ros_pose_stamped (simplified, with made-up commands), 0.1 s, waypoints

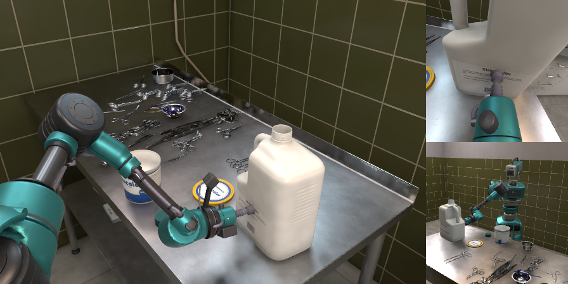R 430 -486 95, 59 -80 -12, -69 -57 45, 0. Camera -261 -491 672, 86 12 -50, 13 -99 0
pose: {position: {x: 0.4303, y: -0.4862, z: 0.0950}, orientation: {x: 0.727, y: -0.174, z: 0.506, w: 0.431}}
gripper: {position: 0.0000}

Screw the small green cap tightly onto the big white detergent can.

pose: {position: {x: 0.4167, y: -0.4714, z: 0.0968}, orientation: {x: 0.728, y: -0.175, z: 0.504, w: 0.430}}
